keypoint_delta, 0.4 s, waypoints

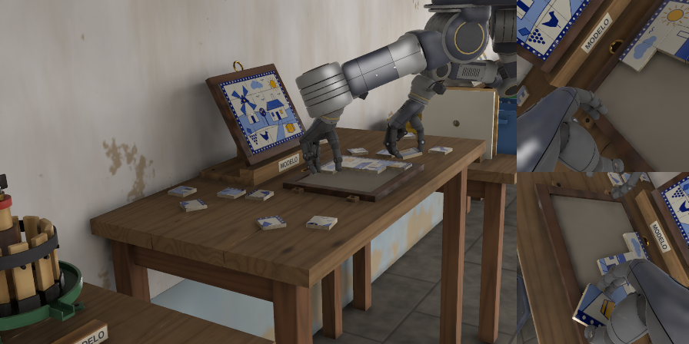R 391 456 1746, 18 98 2, -98 18 -9, 49, tips 15 12 124, 24 77 125, 7 77 125, -10 43 56, -22 42 51. L 152 454 1609, 14 97 -18, 61 -23 -76, 68, tips 15 -5 125, 24 -88 125, 6 -88 126, -10 -40 66, -22 -39 60. Base. Camera 522, -1 27 96, 100 5 0

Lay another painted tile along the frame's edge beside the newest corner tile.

R487507470448513460487494522t502525496i499487498m499488497r500500500l500500500 L508500448411501473519499501t500500500i500500501m500500500r500500500l501499499
